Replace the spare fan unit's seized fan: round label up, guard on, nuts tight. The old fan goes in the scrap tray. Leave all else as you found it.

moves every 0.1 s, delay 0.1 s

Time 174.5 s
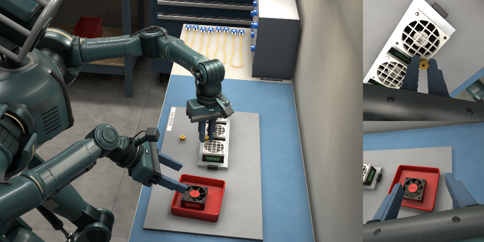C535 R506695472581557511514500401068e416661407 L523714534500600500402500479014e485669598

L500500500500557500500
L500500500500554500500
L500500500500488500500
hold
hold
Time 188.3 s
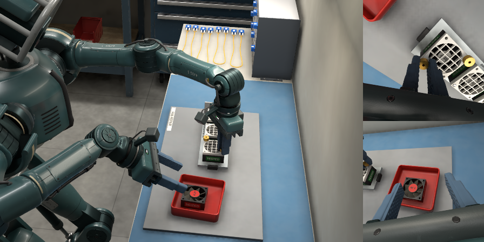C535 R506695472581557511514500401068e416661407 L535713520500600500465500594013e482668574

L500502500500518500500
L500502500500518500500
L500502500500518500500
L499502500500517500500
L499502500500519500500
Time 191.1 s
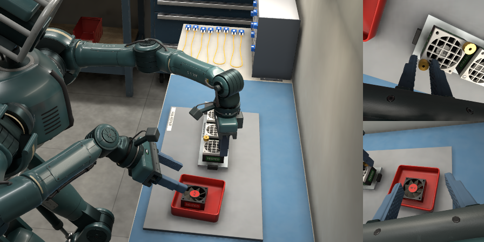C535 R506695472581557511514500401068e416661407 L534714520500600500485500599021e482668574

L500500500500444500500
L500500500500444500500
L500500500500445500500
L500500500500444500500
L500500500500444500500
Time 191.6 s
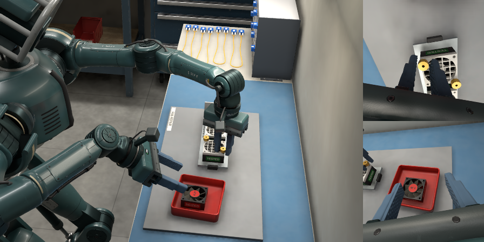C535 R506695472581557511514500401068e416661407 L534714520500600501409499541021e482668573

L500500500500444500500
L500500500500444500500
L500500500500444500500
L500500500500444500500
L500499500500444500500
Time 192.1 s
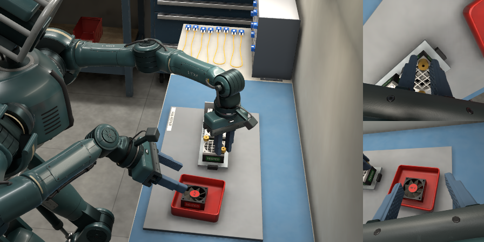C535 R506695472581557511514500401068e416661407 L534714520499600500416500445021e482667573

L500499500500444500500
L500500500500444500500
L500501500500445500500
L500500500500444500500
L500500500500444500500
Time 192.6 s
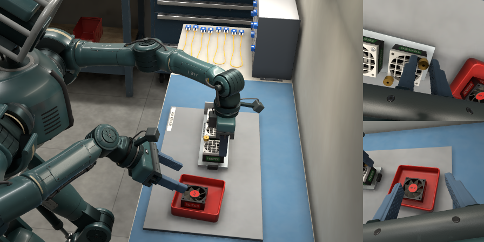C535 R506695472581557511514500401068e416661407 L534714520500600500500500400021e482667574

L500500500500444500500
L500500500500445500500
L500500500500445500500
L500500500500444500500
L500500500500444500500
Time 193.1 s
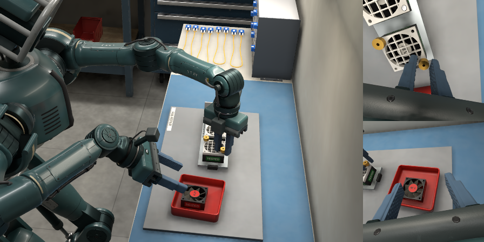C535 R506695472581557511514500401068e416661407 L534714520500600500584500446021e482667574

L500500500500444500500
L500500500500446501500
L500500500499459501500
L500500500500472500500
L500500500500486500500
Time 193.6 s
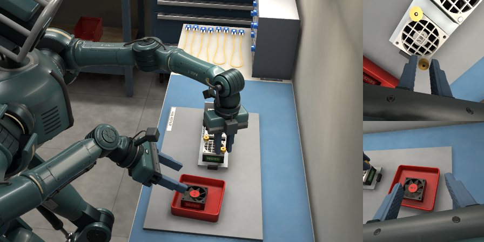C535 R506695472581557511514500401068e416661407 L534714520500600500594500535021e482666574

hold
hold
hold
L501500500500503500478
L501500500500509500500
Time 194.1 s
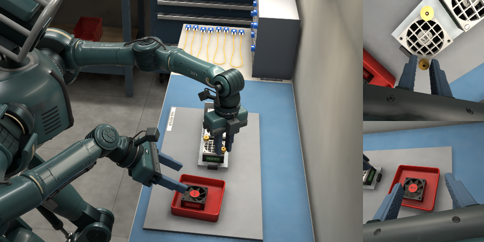C535 R506695472581557511514500401068e416661407 L534714520500600500589500547021e482666574

L500500500500527499500
L500500500500544499500
L500500500500554500500
L500500500500556500500
L500500500500556499500
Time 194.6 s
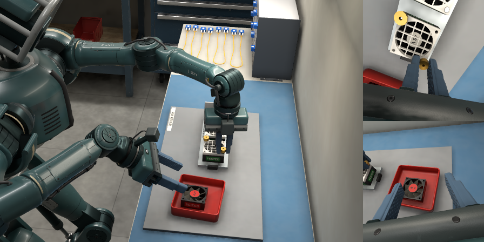C535 R506695472581557511514500401068e416661407 L535713520500600500600500493014e482666574

L500500500500556500500
L500500500500556500500
L500500500500557499500
L500500500500557499500
L500500500500557499500
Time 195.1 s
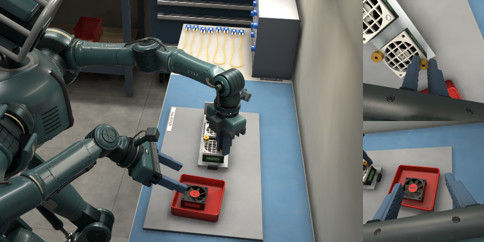C535 R506695472581557511514500401068e416661407 L535714520500600500548500412014e482667574

L501500500500557500500
L500500500500556500500
L500500500499557500500
L500500500499556500500
L500500500500556500500
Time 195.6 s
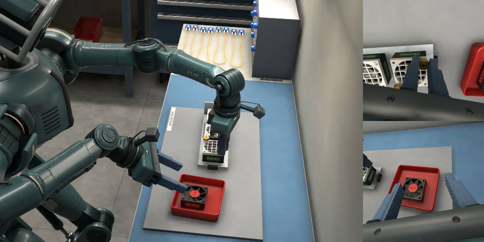C535 R506695472581557511514500401068e416661407 L535714520499600500450500413014e482667573

L500500500500556500500
L500500500499556500500
L500500500499557500500
L500500500500557500500
L500500500500557500500
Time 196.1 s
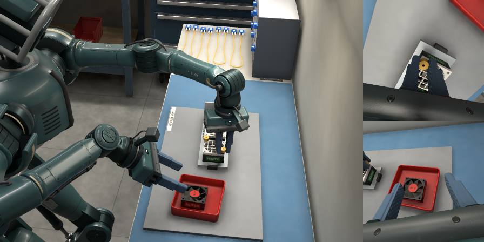C535 R506695472581557511514500401068e416661407 L535714520499600500400499495014e482667573

L500500500500556500500
L500500500500557500500
L500500500500556500500
L500500500499557500500
L500500500499556500500
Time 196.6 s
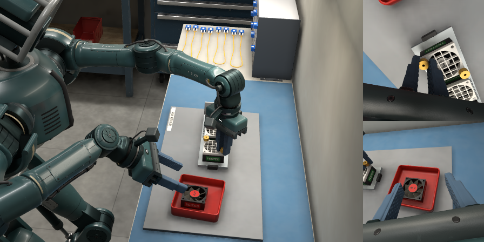C535 R506695472581557511514500401068e416661407 L535714520500600501442499582014e482668573

L500500500500554500500
L500500500500542500500
L500500500500528500500
L500500500500520500500
L500500500500518500500
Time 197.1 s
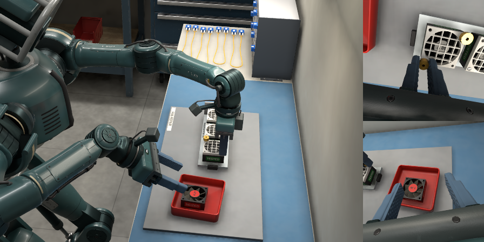C535 R506695472581557511514500401068e416661407 L535714520500600501520499598014e482668573

L500500500500519500500
L500500500500519500500
L500500500500519500500
L500500500500519500500
L500500500500512500500
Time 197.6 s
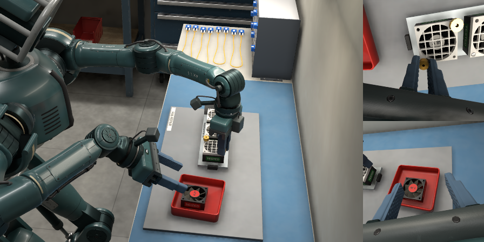C535 R506695472581557511514500401068e416661407 L535714520500600501551500586014e482668573

hold
hold
L500500500500495500510
L500500500500486500507
L500500500500470500500
